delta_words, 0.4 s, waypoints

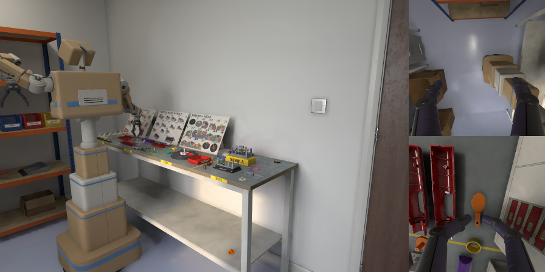R -663 471 2518, -7 99 -8, 64 10 76, 18, tips 0 -18 146, 0 17 146. L -1304 121 1824, 0 100 0, 70 0 72, 126, tips 0 75 146, 0 -74 147. Base. Camera 501, 0 19 98, 100 1 0

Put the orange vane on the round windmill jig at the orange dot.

R down 13 away 1 close 1t500500500i500500500 L right 0 tipaway 0 B500500500
